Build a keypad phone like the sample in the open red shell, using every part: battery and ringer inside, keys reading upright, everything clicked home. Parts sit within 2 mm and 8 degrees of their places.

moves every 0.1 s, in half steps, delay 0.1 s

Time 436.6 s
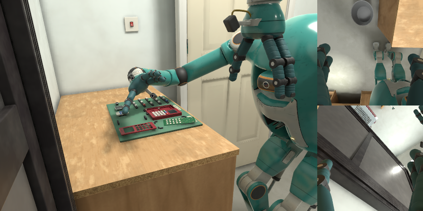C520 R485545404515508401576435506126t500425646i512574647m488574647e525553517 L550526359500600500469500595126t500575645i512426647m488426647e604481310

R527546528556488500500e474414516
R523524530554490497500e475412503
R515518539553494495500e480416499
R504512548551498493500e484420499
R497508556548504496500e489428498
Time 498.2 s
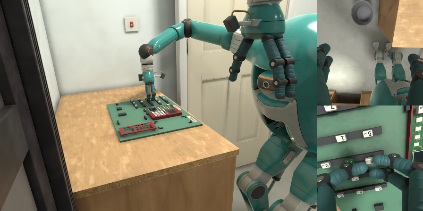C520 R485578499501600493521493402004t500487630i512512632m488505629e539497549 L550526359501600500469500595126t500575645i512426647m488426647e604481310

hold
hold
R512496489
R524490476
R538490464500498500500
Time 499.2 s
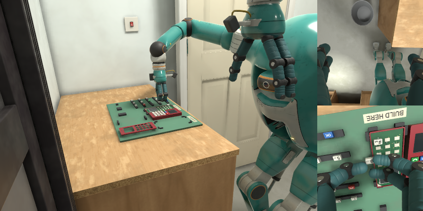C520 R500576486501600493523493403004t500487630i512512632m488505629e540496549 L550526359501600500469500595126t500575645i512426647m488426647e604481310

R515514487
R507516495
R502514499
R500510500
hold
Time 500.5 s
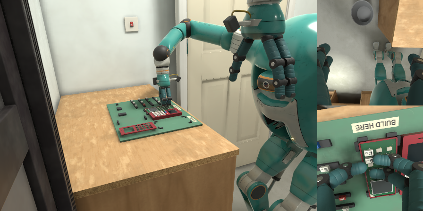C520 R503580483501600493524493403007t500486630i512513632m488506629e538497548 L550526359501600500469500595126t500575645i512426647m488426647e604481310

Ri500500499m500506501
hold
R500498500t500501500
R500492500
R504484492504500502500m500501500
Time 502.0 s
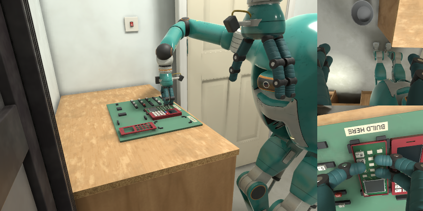C520 R505578480500600499524499403012t500485630i512514631m488515630e535496545 L550526359501600500469500595126t500575645i512426647m488426647e604481310

R501514502
R501514502
R501518502t500499501
R501522502t500498502
Rt500497504
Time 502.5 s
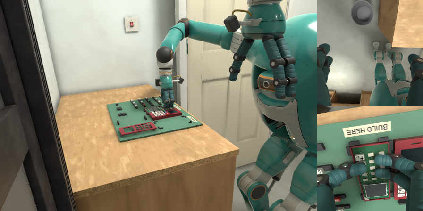C520 R505581480499600499524499403011t500486627i512514631m488515630e535497544 L550526359500600500469500595126t500575645i512426647m488426647e604480310

hold
R502516499t500496506
Rt500495507
R502512499t500495508
R502494499t500494509
R497476502t500494509
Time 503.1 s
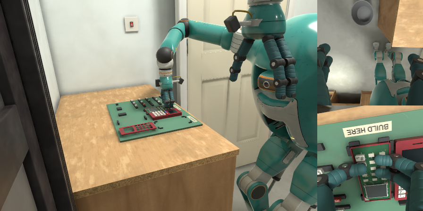C520 R505581480499600499524500403011t500486626i512514631m488515630e535497544 L550526359500600500469500595126t500575645i512426647m488426647e604481310

R471466515499502498500t500495506
R445466529497504500500t500500499
R429476538496504498500t500503496
R419486542496504498500t500503495
R415494542496504501500t500502497
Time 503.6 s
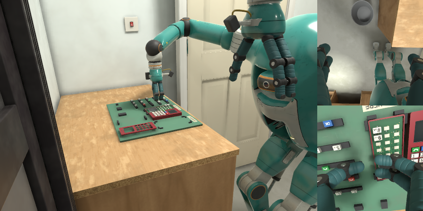C520 R495574486501600497522497402015t500482632i512514631m488515630e536496546 L550526359500600500469500595126t500575645i512426647m488426647e604480310

R415500542496504501500e483504483
R419504542
R427504539498502501500
R440508532498504501500
R451510524
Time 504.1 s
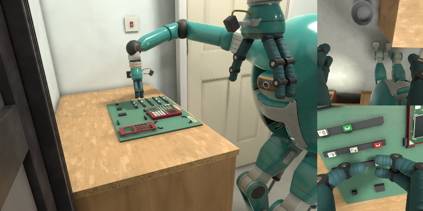C520 R470574498501600493518493402013t500484630i512514631m488515630e532498541 L550526359500600500469500595126t500575645i512426647m488426647e604481310

R465512517
R478510510
R489506505
hold
hold
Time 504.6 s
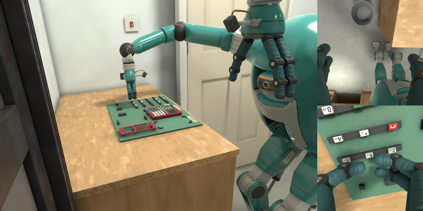C520 R463576501501600493518493402013t500484630i512514631m488515630e528501537 L550526359500600500469500595126t500575645i512426647m488426647e604481310

hold
R500512500500498500500
R500524500500496500500
R500524500500496500500
R500518500500496500500
R502512499
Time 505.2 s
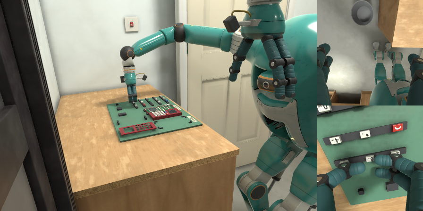C520 R463580501501600493520493402013t500484630i512514631m488515630e528502537 L550526359501600500469500595126t500575645i512426647m488426647e604481310

R502508499
R500504500
hold
hold
Rt500503500i500496500m500497500
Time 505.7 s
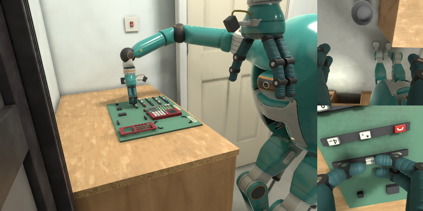C520 R463582501501600493521493402013t500484629i512514631m488515630e527503537 L550526359501600500469500595126t500575645i512426647m488426647e604481310

Rt500505500i500495500m500495500
Ri500495500
Rt500501500m500495500
Rt500499499i500499499m500495500
Rm500495500
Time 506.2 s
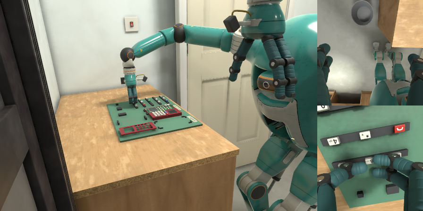C520 R463581501501600493521493402006t500487630i512512632m488510631e527503537 L550526359500600500469500595126t500575645i512426647m488426647e604481310

Rt500501499i500498499m500500499
Rt500503499i500497499m500500499
Rt500504499m500500499
R500494500t500504498i500496498
R500488500
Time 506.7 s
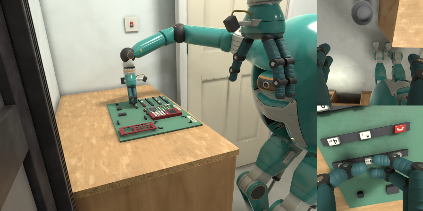C520 R463582501501600493521493402005t500487630i512512631m488507630e527503537 L550526359501600500469500595126t500575645i512426647m488426647e604481310

R500482500i500495497
R500478500
R500484500
hold
hold
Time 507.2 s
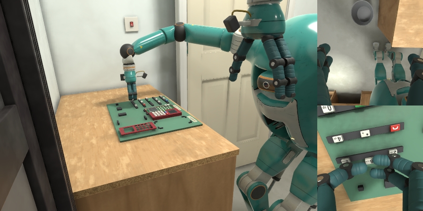C520 R463577501501600493521493402005t500487630i512512631m488506630e528501538 L550526359501600500469500595126t500575645i512426647m488426647e604481310

R516496491
R536490482
R555486471
R569488462500498500500
R580492457
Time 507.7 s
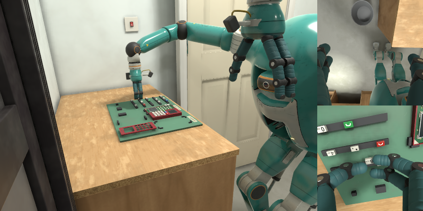C520 R473575496501600493521494402005t500487630i512512631m488506630e531499541 L550526359501600500469500595126t500575645i512426647m488426647e604481310

R586496455499498498500e525482522
R584500456
R579506460499498498500
R560512468
R544514476500498500500
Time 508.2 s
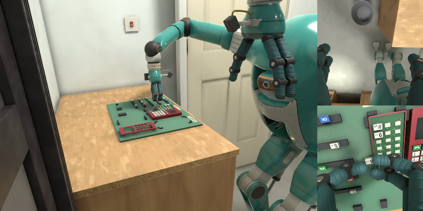C520 R495575485501600493523493403005t500487630i512512631m488506630e537496546 L550526359501600500469500595126t500575645i512426647m488426647e604481310

R525516487
R511518495
R503516498
R502512499499500498500
R500506500
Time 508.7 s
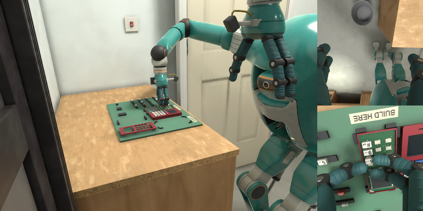C520 R500580482501600493523493403005t500487630i512512631m488506630e537497546 L550526359501600500469500595126t500575645i512426647m488426647e604481310

hold
hold
Rt500502499i500497499
Rt500501500i500499500
Rt500499500i500501500m500502500
Rt500497500i500503500m500503500
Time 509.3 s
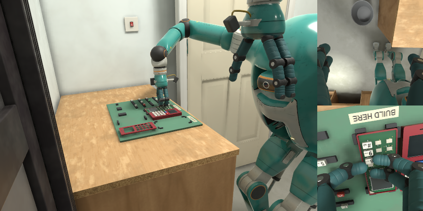C520 R500580482501600493523493403005t500487630i512512632m488506630e537497546 L550526359501600500469500595126t500575645i512426647m488426647e604481310

Rt500496500i500504500m500504500
Rt500498500i500503500m500506501
Ri500501499
Rm500504501
R500498500
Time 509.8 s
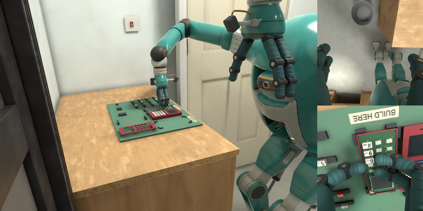C520 R500580482501600493523493403013t500484630i512515631m488513630e537497546 L550526359501600500469500595126t500575645i512426647m488426647e604481310

R500492500
R504486495503500500500
R512482482509500503500
R516486477512500504500
hold
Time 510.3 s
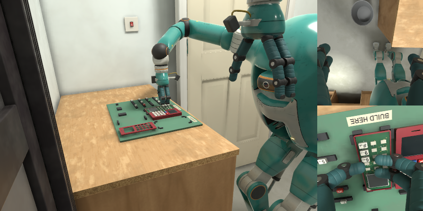C520 R502577480500600497524497403013t500484630i512515631m488514631e536496545 L550526359501600500469500595126t500575645i512426647m488426647e604481310

R502498496
hold
hold
R500510500
R500518500
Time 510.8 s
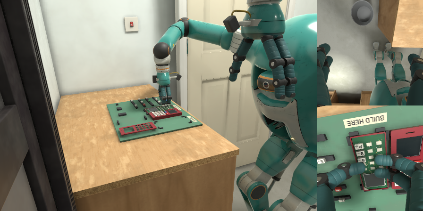C520 R502576479499600499523499403013t500484630i512515631m488514631e534496543 L550526359501600500469500595126t500575645i512426647m488426647e604481310

R500518500
R500516500
R500514500
R501514502
R500518503
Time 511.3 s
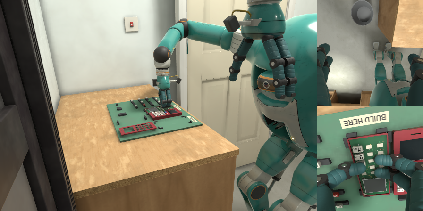C520 R502580479499600499523500403012t500485628i512515631m488514631e533497543 L550526359500600500469500595126t500575645i512426647m488426647e604481310

R501522502
R501520502t500498504e495500493
hold
Rt500497507
Rt500496507
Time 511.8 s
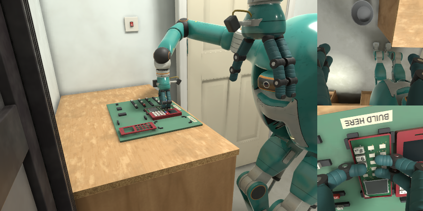C520 R502581480499600500523500403011t500486625i512515631m488514631e533497543 L550526359500600500469500595126t500575645i512426647m488426647e604481310

R502512499t500496508
R502496499t500495508
R501478504t500495508
R496468529t500495506
R496464557496502498500t500500499
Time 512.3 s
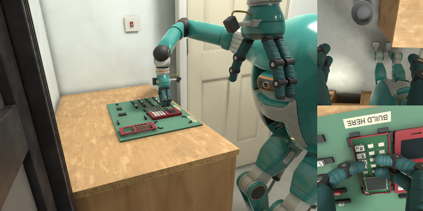C520 R502579480499600500523500403014t500483632i512515631m488514631e534496543 L550526359501600500469500595126t500575645i512426647m488426647e604481310

R493474578494504499500t500502496
R492486591t500503496
R492494593496502498500
R492500593496502498500t500501499
R493504588497502500500
